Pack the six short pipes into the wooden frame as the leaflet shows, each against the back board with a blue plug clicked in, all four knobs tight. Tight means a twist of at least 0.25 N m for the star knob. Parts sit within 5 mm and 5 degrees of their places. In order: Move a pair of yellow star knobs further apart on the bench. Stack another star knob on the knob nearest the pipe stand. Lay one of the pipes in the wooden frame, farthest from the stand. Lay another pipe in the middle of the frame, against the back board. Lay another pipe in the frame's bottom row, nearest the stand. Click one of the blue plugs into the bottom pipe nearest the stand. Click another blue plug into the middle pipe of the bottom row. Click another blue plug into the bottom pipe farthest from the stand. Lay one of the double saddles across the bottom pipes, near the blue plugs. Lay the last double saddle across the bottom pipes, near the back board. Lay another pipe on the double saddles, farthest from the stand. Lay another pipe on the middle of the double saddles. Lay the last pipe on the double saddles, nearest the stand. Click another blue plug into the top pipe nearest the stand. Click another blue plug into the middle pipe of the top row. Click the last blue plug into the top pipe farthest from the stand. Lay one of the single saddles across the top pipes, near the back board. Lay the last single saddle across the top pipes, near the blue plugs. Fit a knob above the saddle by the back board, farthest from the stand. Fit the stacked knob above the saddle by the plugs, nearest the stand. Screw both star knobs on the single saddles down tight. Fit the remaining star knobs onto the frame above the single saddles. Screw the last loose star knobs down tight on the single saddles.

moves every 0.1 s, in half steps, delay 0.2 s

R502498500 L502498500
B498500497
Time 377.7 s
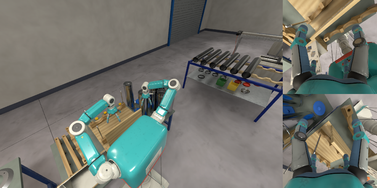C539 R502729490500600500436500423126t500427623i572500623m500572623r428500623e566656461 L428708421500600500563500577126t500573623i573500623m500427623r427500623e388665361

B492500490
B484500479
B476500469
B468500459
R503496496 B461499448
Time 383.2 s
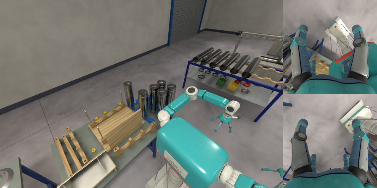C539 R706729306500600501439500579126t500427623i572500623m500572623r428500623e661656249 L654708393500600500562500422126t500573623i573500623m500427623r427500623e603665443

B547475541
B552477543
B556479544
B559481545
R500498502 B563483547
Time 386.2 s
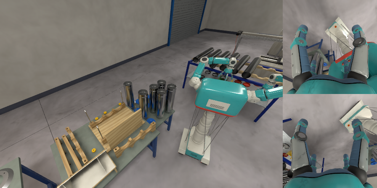C539 R838730510500600500411500545126t500427623i572500623m500572623r428500623e823656441 L753708566500600499590500456126t500573623i573500623m500427623r427500623e686665591

B517506484
B511506485
B507506487
B509506499
B518505513
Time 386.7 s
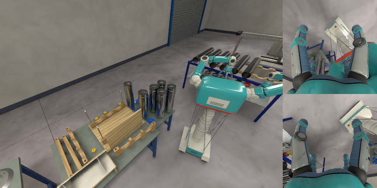C539 R841729515500600501411500546126t500427623i572500623m500572623r428500623e826656446 L757708572500600499589500455126t500573623i573500623m500427623r427500623e690665598

B529506525
B541505530
B550504538
R502498500 B556505547
B561506551
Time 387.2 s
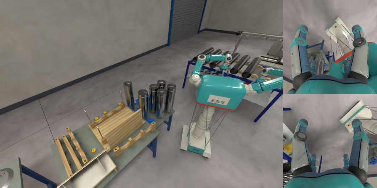C539 R844729550500600501406499533126t500427623i572500623m500572623r428500623e839656480 L753708595500600500595500468126t500573623i573500623m500427623r427500623e683665611

R497498506 B563506553
L498498502 B563507554
B560508545
B553509534
B545510524
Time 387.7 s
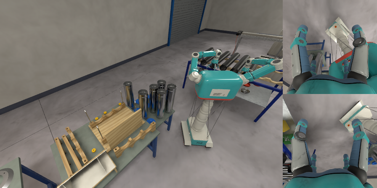C539 R840730616499600500400499508126t500427623i572500623m500572623r428500623e854656547 L741708636500600500600500494126t500573623i573500623m500427623r427500623e669665633

L501496494 B535511513
R503496492 L503496494 B523512500
B512513487
B506514482
B508513492
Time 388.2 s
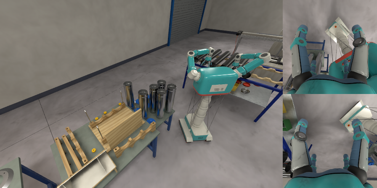C539 R835729643500600500400500498126t500427623i572500623m500572623r428500623e854656576 L734708654500600499600500503126t500573623i573500623m500427623r427500623e662665643

B513513499
B518512498
B523511496
B528511497
L501496494 B533512499
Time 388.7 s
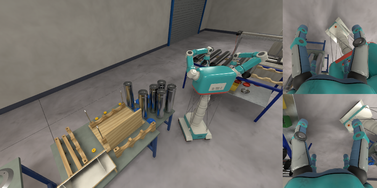C539 R829729660499600500400500492126t500427623i572500623m500572623r428500623e853656591 L728708664500600500600500509126t500573623i573500623m500427623r427500623e658665649

B537512502
B542511506
B547511509
R500498500 B551511511
B554512513
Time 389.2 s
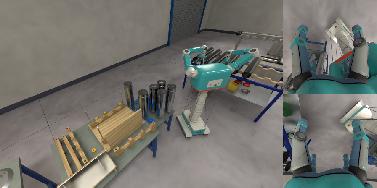C539 R818729693499600501402499483126t500427623i572500623m500572623r428500623e849656625 L717708687500600500598500519126t500573623i573500623m500427623r427500623e649665665

B557512515
B561512518
B564512519
B566512521
R498498500 B567512523
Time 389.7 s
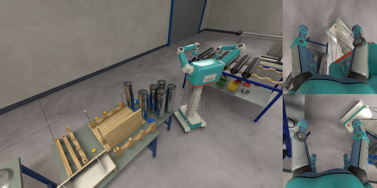C539 R796729740499600500405500469126t500427623i572500623m500572623r428500623e837656675 L697708720500600500595500532126t500573623i573500623m500427623r427500623e634665688

B569512523
B571513523
B571513524
R498498500 B571513525
B572514524
